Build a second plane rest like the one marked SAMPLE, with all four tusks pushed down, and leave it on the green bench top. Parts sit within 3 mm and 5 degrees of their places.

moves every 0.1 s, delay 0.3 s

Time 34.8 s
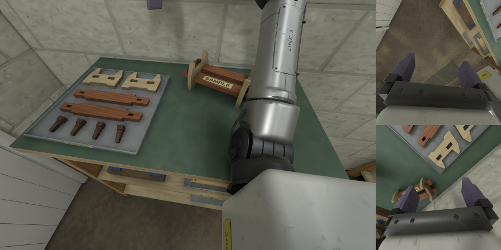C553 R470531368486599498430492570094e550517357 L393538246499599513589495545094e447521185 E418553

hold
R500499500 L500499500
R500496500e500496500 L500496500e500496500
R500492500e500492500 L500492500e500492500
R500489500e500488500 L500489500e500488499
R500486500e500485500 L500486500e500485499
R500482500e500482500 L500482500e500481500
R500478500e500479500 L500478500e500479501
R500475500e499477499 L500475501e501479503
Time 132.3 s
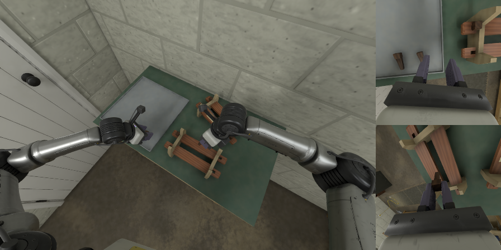C564 R519632294471596495569524568016e605598260 L453650313535588531573495431038e362606264 E515564

R529514487506489492500 L488511501490487508500
R517525492503493495500 L489510501491488508500
R506532497501497497500 L489509501493490507500
R501533500 L491507501494492505500
R498525501 L494505500496495504500
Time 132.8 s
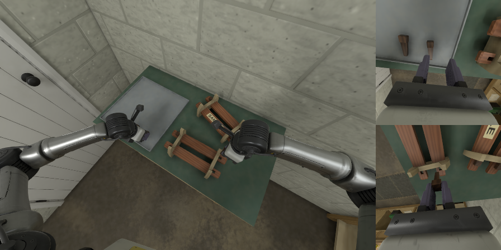C564 R539635285490599504553502585016e618593249 L446657314516597521587496451038e366609267 E515564

R499512500
hold
R500500500
hold
hold
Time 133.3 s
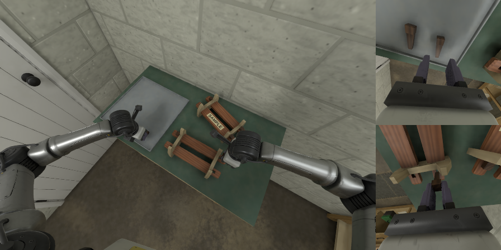C564 R541648284492600504551500586016e617599246 L442660314505599513592500462038e368611269 E515564

hold
R499504501501499500500
R499508501501499501500
R499509501
R500508500
R500509501
R500510500
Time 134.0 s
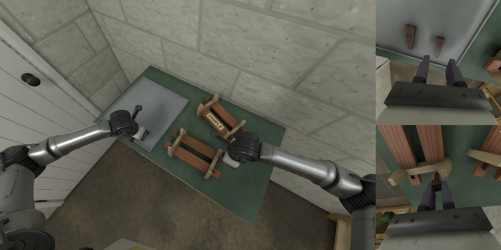C564 R540650284492600505550500586016e617600246 L442660314505599513592500462038e368611269 E515564

R499513500
R499516500
R498517501
R498515501
R499514501
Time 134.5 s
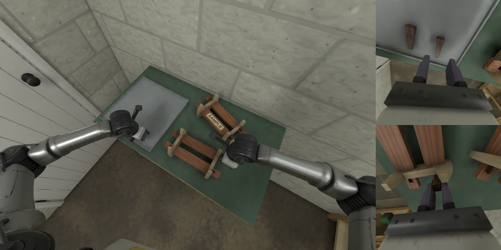C564 R540654285491599505550500586016e617603245 L442660314505599513592500462038e368611269 E515564

R499512500
hold
hold
hold
R500499500
